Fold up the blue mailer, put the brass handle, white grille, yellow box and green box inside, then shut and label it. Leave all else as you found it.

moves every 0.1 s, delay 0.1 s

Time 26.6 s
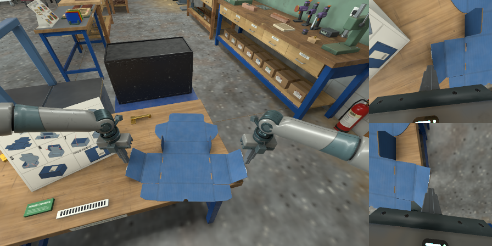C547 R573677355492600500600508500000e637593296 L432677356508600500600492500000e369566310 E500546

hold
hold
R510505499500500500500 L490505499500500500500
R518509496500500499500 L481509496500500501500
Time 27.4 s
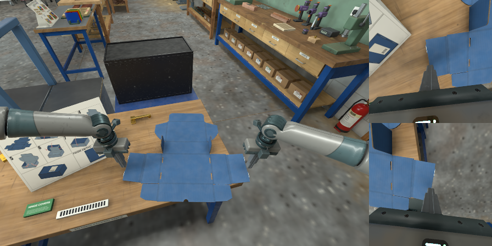C547 R575679348494600500600506499000e640593292 L430678348506600500600494500000e367567307 E500546

R465507443 L534507442
R461514450499500498500 L538514449499500502500
R462525463 L537525463
R468534476 L532534475
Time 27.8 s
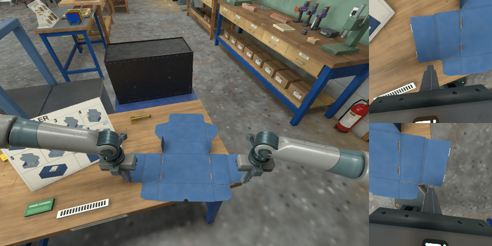C547 R562683330497600500600503499000e638599291 L442682330503600500600497500000e370572310 E500546

R479534486 L521533486500500500500
R488526493 L511526493e514519506
R493515496 L506515497
R494507498 L506507498
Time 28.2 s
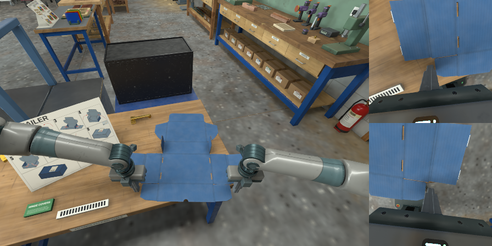C547 R557692326498600499600502499000e633605291 L447692327502600500600498500000e375579312 E500546

R494502499 L507501499
R494499499 L506499499
R496495499 L504495499
R497491499501500501500 L502491499500500499500
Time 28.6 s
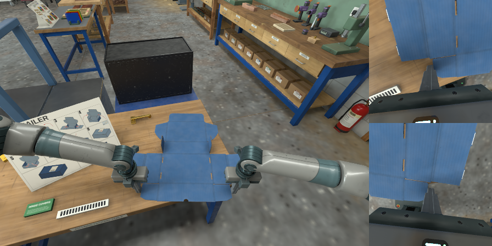C547 R555693326498600500600502499000e632606292 L449692327502600500600498500000e376580313 E500546

R497485499501500503500 L503486499500500497500
R495481499500500505500 L504481499500500495500
R492476499500500507500 L508476499500500493500
R488473500500500509500 L511473499500500491500
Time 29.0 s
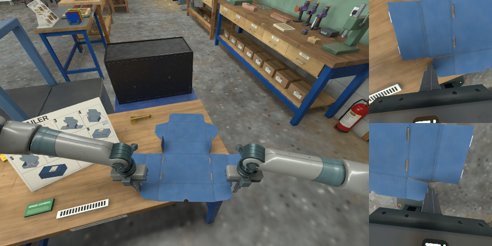C547 R555688326494600500600506499000e634604291 L450687327506600500600494500000e374577312 E500546

R484472500500500510500 L516472499500500490500e490486495
R480473500500500510500 L520473499500500490500
R481479499500500509500 L519479499500500491500
R486486499501500509500 L514486499500500491500
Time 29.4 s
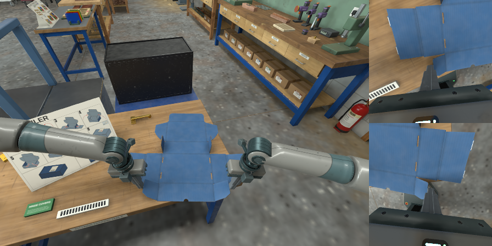C547 R550679327484599500599516499000e636602291 L455679327516599500599484500000e371573311 E500546

R502497499501500510500 L498497499500500490500
R517507499500500511500 L483507499500500489500
R526519499500500511500e525491470 L474520499500500489500
R526528499500500510500e520495473 L474529499500500490500
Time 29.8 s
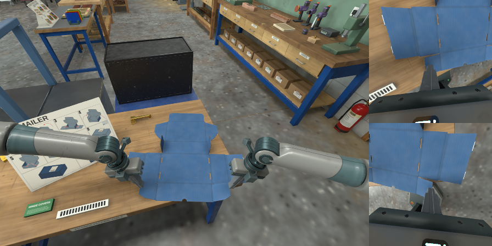C547 R551680326475597500597525499000e640600286 L453679327525597500597475500000e366573306 E500546

R517532499501500508500e510502481 L483532499500500492500
R508531500501500506500 L492531499501500494500
R497521499501500505500 L502520500501500495500
R491508499500500505500 L509508499501500495500
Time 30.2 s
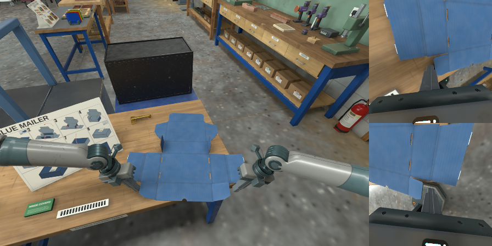C547 R556689327466594500594534500000e645600280 L448689327534594500594466500000e361577299 E500546

R486492499500500506500 L514492499500500494500
R483481499500500506500 L517481498500500494500
R479473499 L521473499e502490506
R474470499 L526470499
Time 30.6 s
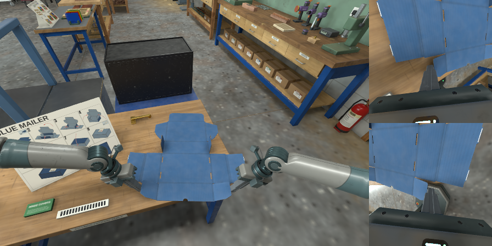C547 R552688327461592500592539500000e645601279 L452687327539592500592461500000e361579299 E500546

R466471499 L533472499
R461476500 L538476499
R458484500 L542484499
R455493499 L545492498e529509526
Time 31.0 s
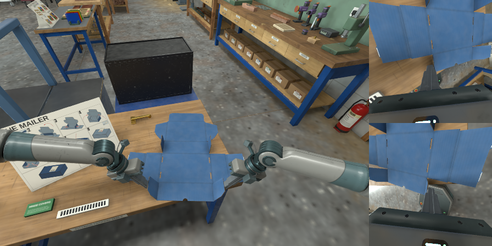C547 R540679327460592500592540500000e640603285 L464678327540592500592460500000e365577304 E500546

R455504499 L545503498e533515526
R457513499 L543513498e535520524
R463521499 L537521499e533524519
R470526499 L531526499e529526513
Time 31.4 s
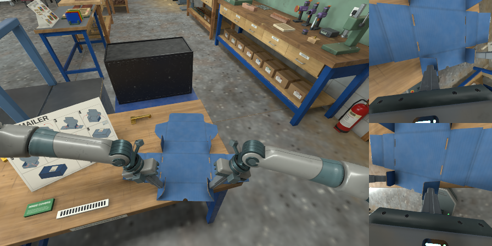C547 R526681327460592500592540500000e630610291 L478681327540592500592460500000e376583312 E500546

R479524499 L522524498e521521508
R487520498 L514520498
R493513499 L507513498
R496509499 L503508499
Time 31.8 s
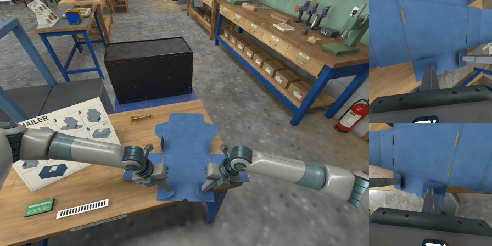C547 R521689327460592500592540500000e625615292 L484688327540591500591460500000e382589314 E500546

L501504499
hold
hold
R504480500500500497500 L495480503500501503500
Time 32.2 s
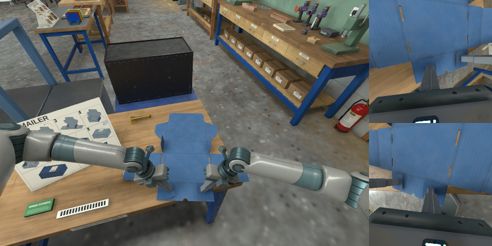C547 R521690327460592500592540500000e624615292 L484689327540591500591460500000e382589314 E500546

R508461501500500494500e502479517 L490460509501503507515
R507449498501500491500 L486448522504511509500
R503451493500500490500 L486449533507521510522
R494459487500500489500 L487456544509530510500
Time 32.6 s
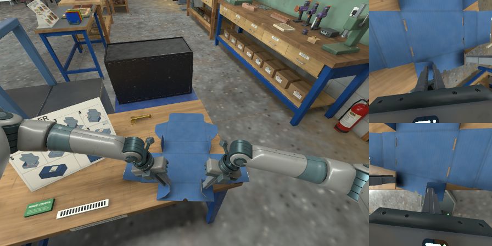C547 R522677326467594500594533500000e625609298 L480677333533594500594467489031e382578318 E500546

R487466485500500490500 L488463551510535510516e522449524
R477476483500500490500 L488473555509538510500
R469484482500500491500 L489481555509540510516
R461490482500500491500 L490488554508541510500
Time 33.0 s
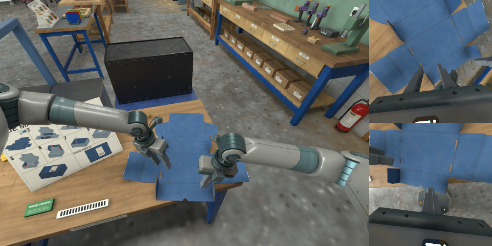C547 R518669322476597500597524500000e618608304 L477667347524597499587478455061e387566324 E500546

R456494482500500491500 L490493554507541510514
R452497483500500492500 L490497552507540509500
R449499483500500492500e430508525 L491500550506539509511
R445503484500500492500e426507522 L493504545506538508500
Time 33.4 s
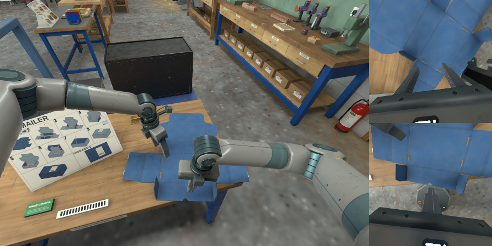C547 R502667316487599500599513499000e595612315 L473666367511599498555492417089e399561330 E500546

R441506486500500492500 L494508541505536507509
R437509487500500492500 L495514536504535506500
R436512489500500493500 L495518531503533506505e530515508
R444518490500500494500 L496524525502528505500e530519507
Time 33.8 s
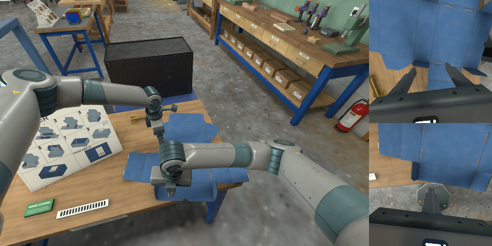C547 R485669312495600500600505499000e575614319 L472669378505600499523498403103e406563332 E500546

R456524493501500495500 L497528519502521504500e525521504
R473532495 L499535511501513502500e522526502
R487536498 L500537504
R496529504 L501529494
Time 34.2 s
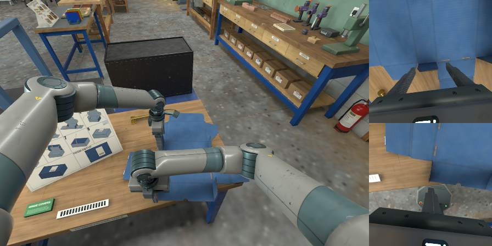C547 R471679310501600500600499499000e555618317 L471680384501600499500499400103e416571334 E500546

R500516511503500501500 L501515487
R501502512506500501500 L501502484
R501494511510500500500 L500493485
R500486513514500500500 L500486485
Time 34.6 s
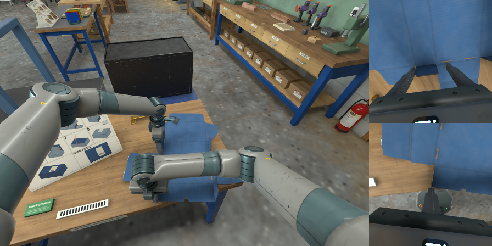C547 R471683313500600505600500499000e555618317 L471683381501600500500500400104e414572333 E500546

R501482517519500500500 L501482482500500501494
R502480522522500500500e496486510 L501480480498500501500
R502481527525500500500 L501480477496500501490
R502484531526500500500 L500483476495500500500
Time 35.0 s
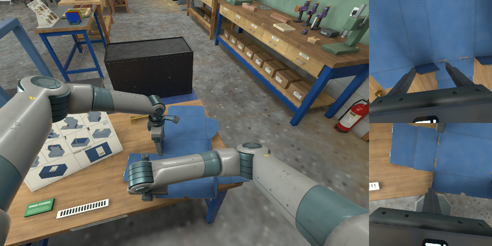C547 R470677319500597525600500500000e553615319 L471676378500600502500502400092e410567334 E500546

R502487533526500500500 L500486475494500500493
R502489533526501500500 L499490473
R502491533526501500500 L500493472e494493499
R502491532526500500500e491492504 L500496470
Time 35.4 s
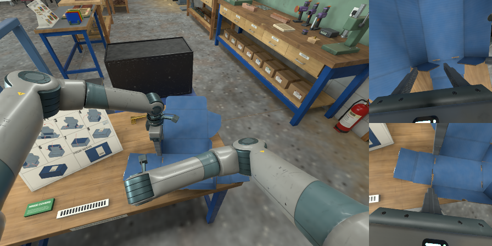C547 R471673328500586551600500500000e551613321 L471671371501600500500500400087e407563333 E500546

R502491531526500499500e490492504 L500499468497500501495
R502494531525500500500e491494502 L500502468
R502498528522500500500e492497500 L500506471497500500494
R502500524517500500500 L500508476498500500500
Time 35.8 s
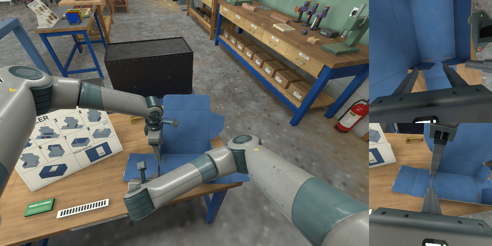C547 R470670337500571570600500500000e548611322 L471671364500600499500499400077e405561333 E500546

R502502518511500500500 L500509481499500500496
R502503512506500500500 L500510486500500500500
R501504507 L500509489501500500500
L500509493
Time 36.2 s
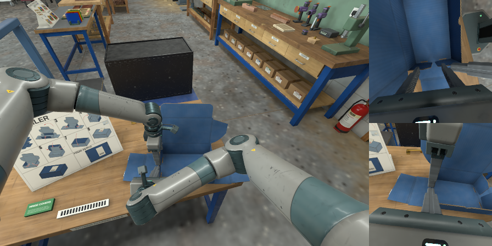C547 R471670342500562579600500500000e547611322 L471672359500600501500501400073e403561332 E500546

R501502502
R502498500
R504492497
R514484486496500500500
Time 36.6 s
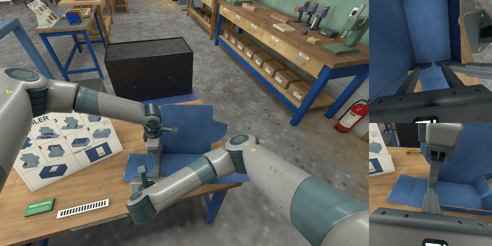C547 R471670343500561579600500500000e547611322 L471673359501600501500501400072e402562332 E500546

R528478476492500500500e523493507
R543481476488500500500e541490509
R555487486486501500500e556487510
R563493498485501500500e570484508
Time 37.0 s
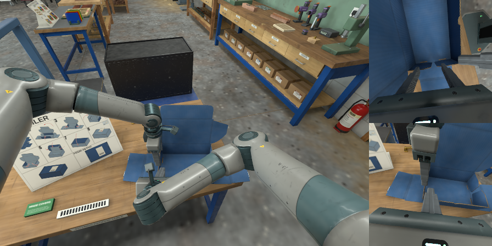C547 R482664336500570572600500500000e558608324 L471673358501600501500501400072e403562332 E500546

R567497506485501500500e578480506
R569499509485500500500e583477501 L500508496
R569499510484500500500e584474496
R569499510484500500500e583471491
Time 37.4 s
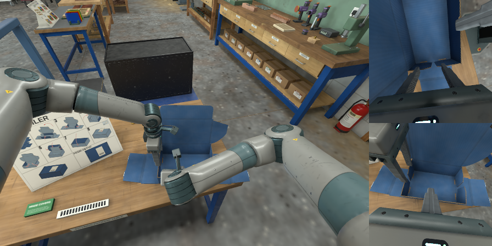C547 R500664338500579561600500500000e576603326 L471673358501600501500501400072e402562331 E500546

R569500510484500500500e581468487
R569501511483500500500e578466482
R569503512482501500500e574465478
R567504513481501500500e567465476
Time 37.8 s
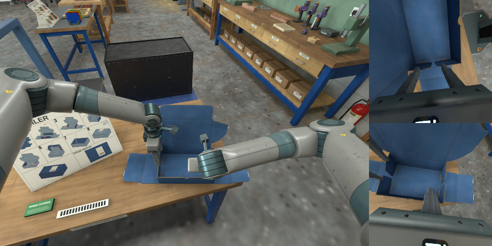C547 R525664343500590543600500500000e608591320 L471672358501600501500501400072e402561331 E500546

R567505513480501501500
R566506513479500501500
R566507514478500501500
R565508514478500501500
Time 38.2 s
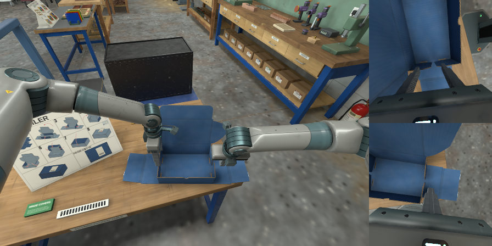C547 R547667347500598521600500500000e626582312 L471673358500600501500501400072e402562332 E500546

R564510514480500501500
R562516514485500501500e522490483
R560524513490500502500e519498482
R557531512494500502500e517502482
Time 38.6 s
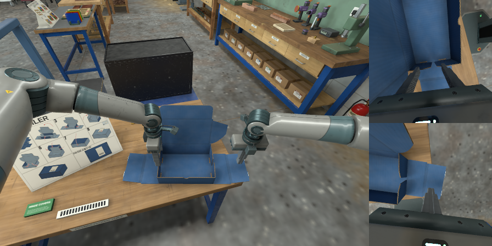C547 R567672352499600502600501500000e635577306 L471672358500600501500501400072e402561331 E500546

R553534511497500502500
R538526507
R521515503500500501500
hold
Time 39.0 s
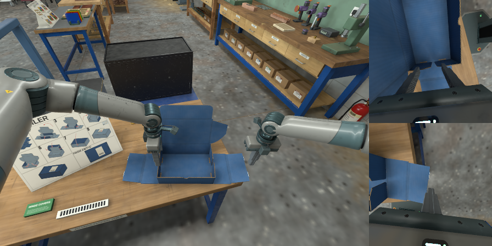C547 R580681355496600499600504500000e638579301 L470672358500600500500500400072e401561331 E500546

R502501500
hold
hold
L500508496503500501489
L501507497506500500478
